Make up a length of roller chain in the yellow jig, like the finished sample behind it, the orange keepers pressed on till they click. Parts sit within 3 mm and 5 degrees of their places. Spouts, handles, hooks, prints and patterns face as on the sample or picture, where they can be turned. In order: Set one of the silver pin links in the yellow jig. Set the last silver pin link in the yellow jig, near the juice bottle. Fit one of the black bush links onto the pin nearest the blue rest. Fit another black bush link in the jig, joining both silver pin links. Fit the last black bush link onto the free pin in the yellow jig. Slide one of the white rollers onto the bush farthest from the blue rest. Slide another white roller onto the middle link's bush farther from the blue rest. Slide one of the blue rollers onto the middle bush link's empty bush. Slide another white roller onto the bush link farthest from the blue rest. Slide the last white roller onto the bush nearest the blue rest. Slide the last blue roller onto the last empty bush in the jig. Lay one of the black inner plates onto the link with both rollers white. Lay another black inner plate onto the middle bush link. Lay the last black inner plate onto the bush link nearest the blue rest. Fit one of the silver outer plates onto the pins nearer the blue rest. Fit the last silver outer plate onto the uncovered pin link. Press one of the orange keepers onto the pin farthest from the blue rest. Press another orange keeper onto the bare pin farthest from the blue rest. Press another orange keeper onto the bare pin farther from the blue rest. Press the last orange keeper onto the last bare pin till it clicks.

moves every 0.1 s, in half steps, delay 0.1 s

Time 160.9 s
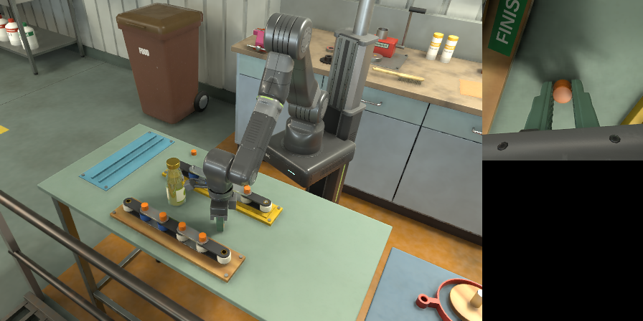C537 R494706439500600500504500600019e535576482

R501450508500494500500
R503426517500490500500
R505416534500486500500
R508422553501484498500
R510444574501484498500
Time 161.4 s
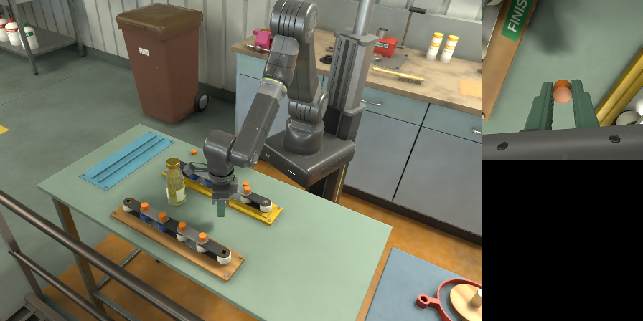C537 R494689444500600500495500600019e541565495

R512468588500486500500
R513490597500486500500
R514502595502484501500
R512512578502486501500
R508520553500492500500
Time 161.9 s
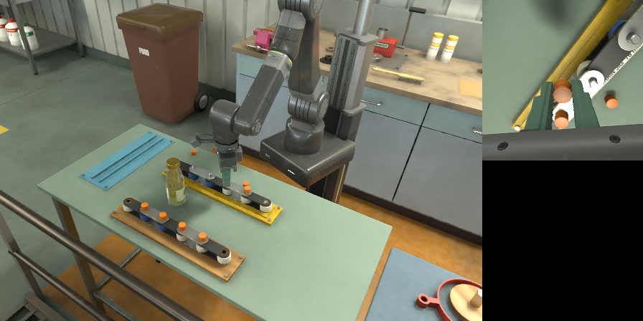C537 R498684468500600500481500598019e545557510

R503518530501496498500
R502508511
hold
R502500501
hold
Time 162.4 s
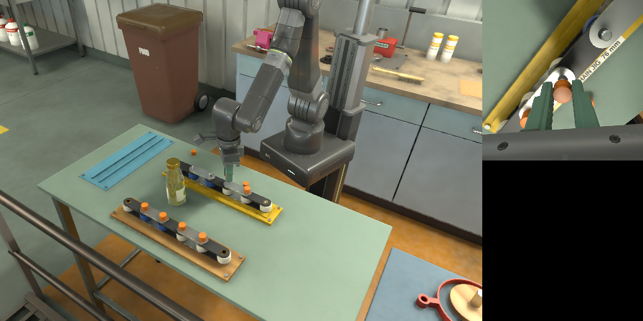C537 R498687473500600500478500598019e544558510

R502502501
R500506500499500502500
R499510502
R500514503
R502518501
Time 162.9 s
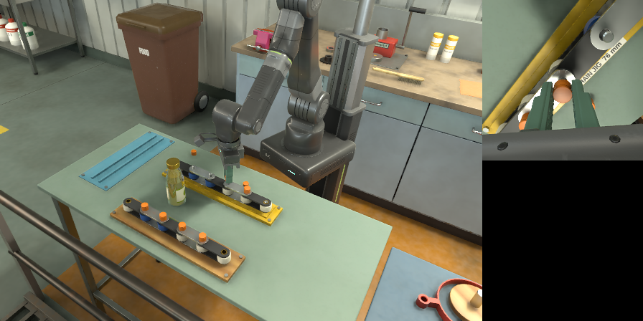C537 R498689473500600500478500598019e544558509

R502524501
R502524501
R500522503
R500526503
hold
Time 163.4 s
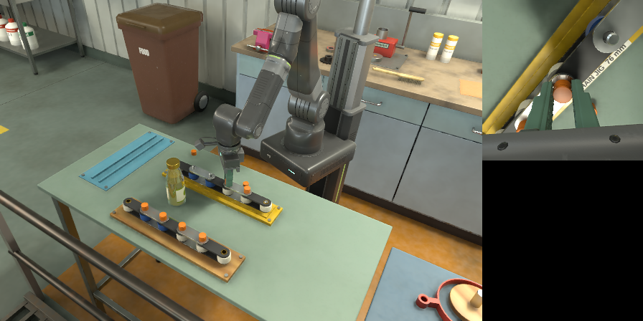C537 R498692473500600499478500598019e542559507

hold
R502516501
R502508501
R500502503
R499498502
R499496502
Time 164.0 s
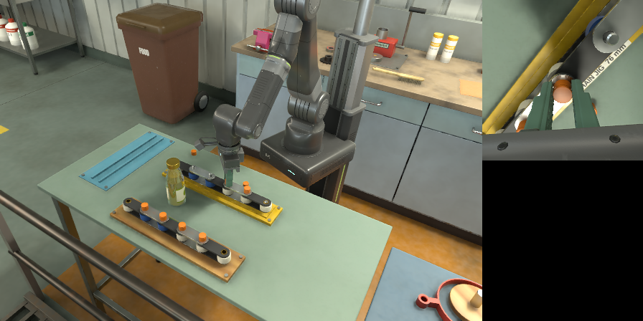C537 R498692473500600500478500598019e542559507

hold
R502496501
hold
R502496501500500500516
hold
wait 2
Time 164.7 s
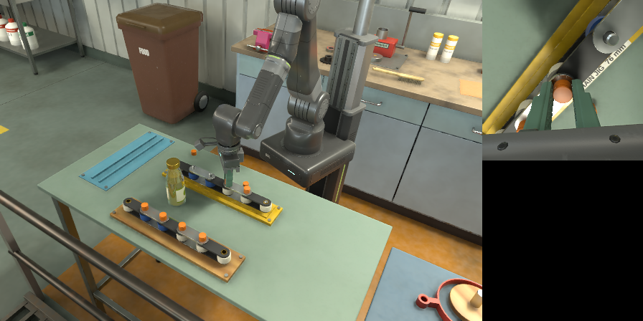C537 R498692473500600500478500598030e542559507

R500498503
R502484504
R508470509
R528464523
R546468539
